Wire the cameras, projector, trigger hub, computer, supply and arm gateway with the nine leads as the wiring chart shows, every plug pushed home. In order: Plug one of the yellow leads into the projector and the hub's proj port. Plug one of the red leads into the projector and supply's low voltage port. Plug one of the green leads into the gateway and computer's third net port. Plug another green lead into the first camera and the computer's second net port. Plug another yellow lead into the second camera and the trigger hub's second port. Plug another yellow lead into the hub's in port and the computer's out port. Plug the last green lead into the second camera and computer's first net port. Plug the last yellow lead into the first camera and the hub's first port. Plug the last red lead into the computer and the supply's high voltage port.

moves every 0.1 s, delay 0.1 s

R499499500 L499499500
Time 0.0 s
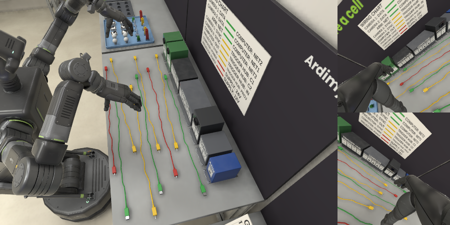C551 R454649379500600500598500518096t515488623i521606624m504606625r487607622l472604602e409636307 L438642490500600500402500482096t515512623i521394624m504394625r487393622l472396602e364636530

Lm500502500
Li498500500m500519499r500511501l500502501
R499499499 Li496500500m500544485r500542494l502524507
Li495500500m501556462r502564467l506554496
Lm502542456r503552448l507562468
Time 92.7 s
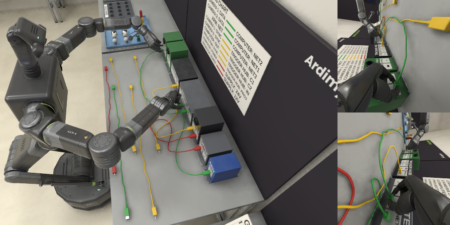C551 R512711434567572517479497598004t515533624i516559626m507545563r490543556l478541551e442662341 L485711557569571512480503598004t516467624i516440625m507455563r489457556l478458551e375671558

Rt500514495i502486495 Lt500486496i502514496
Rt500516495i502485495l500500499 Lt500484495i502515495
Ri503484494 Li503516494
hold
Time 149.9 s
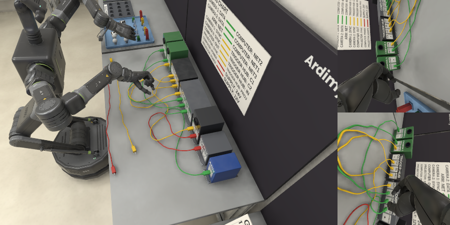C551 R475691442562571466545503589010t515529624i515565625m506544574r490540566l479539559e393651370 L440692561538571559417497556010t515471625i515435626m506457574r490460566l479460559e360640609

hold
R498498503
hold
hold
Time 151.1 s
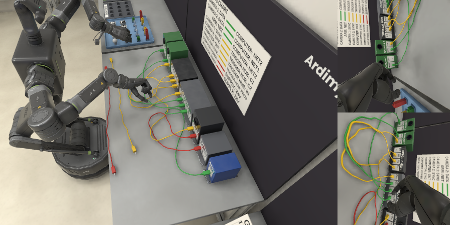C551 R471693428559571461553503585010t515529624i515565625m506544574r490540566l479539559e387657364 L432693557532571563412498547010t515471625i515435626m506457574r490460566l479460559e361639607

R485506449500512500500 L470506485500486500500
R485507449500514500500 L470506486501485500500
R485508450500515499500 L470508487500484500500
R485509450500516500500 L471510487500483500500e527491468
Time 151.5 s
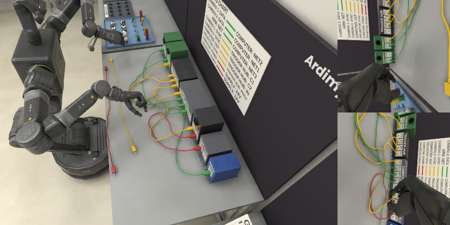C551 R466696408552571452566502575010t515529624i515565625m506544574r490540566l479539559e374667357 L421696551520571568405498530010t515471625i515435626m506457574r490460566l479460559e368635600

R485510452500516500500 L472511487500481500500e527488462
R487510455500517500500 L474511488500480500500e524483457
R489511460500518499500e482519498 L477512489500480500500e520483456
R491512466500518499500 L480512491500480500500e517485457
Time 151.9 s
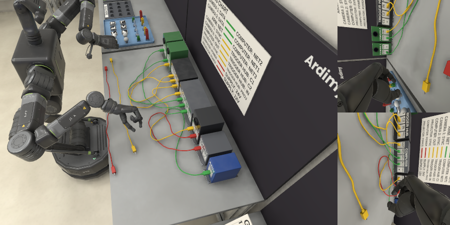C551 R460700389541571443581501559010t515529624i515565625m506544574r490540566l479539559e363677354 L410700546504571571400499506010t515471625i515435626m506457574r490460566l479460559e378631587

R492513474500518499500 L484513493500480500500e514488459
R494513479500517500500 L488513496500480499500e512491463
R496514486500516500500 L492515497500482499500e513500471
R498513491500513500500 L495515499500485500500e513507481
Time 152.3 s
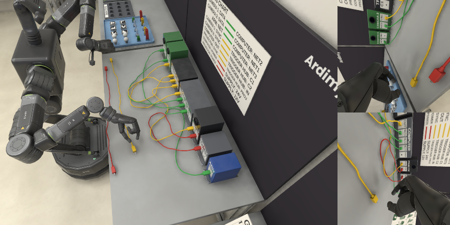C551 R457706378528571435592500539010t515529624i515565625m506544574r490540566l479539559e360680354 L404705544486571569402500480010t515471625i515435626m506457574r490460566l479460559e384626572

R499509496499509499500 L498511500500490500500
hold
R499500501500501500500
hold
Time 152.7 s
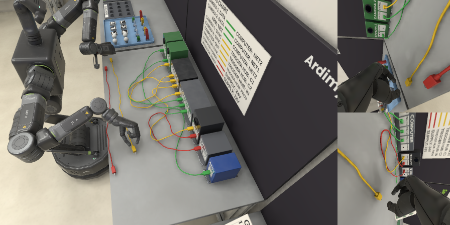C551 R457709376521570432596500530010t515529624i515565625m506544574r490540566l479539559e361678354 L403709543478571567405500469010t515471625i515435626m506457574r490460566l479460559e387628567

hold
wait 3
R500499502
hold
hold
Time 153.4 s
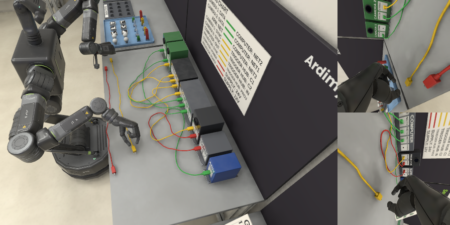C551 R457709376521571433595500530010t515529624i515565625m506544574r490540566l479539559e362678354 L403709543478570568405500469010t515471625i515435626m506457574r490460566l479460559e387628567

hold
R498506500500496500500 L500508501499501500500
R496514499500492500500 L501516500499502500500
R495521499499491500500e482509498 L500523500
